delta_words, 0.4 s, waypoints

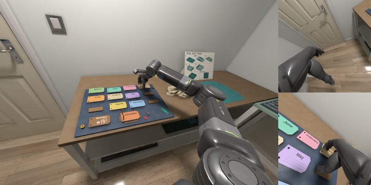R 62 400 599, 0 100 1, -30 0 96, 70, tips 15 4 125, 24 89 125, 6 89 126, -10 40 66, -21 39 59. L -554 181 -104, 0 100 0, 61 0 -80, 96, tips 15 12 123, 21 -106 124, 4 -106 125, -13 -107 122, -28 -104 102. Base. Head -38 30. Camera 470, 7 61 79, 99 -11 0

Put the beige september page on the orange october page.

R right 20 down 12 away 70 tipleft 1t500499500i500500500m500500500r500500500l500500500 L right 0 tipaway 0
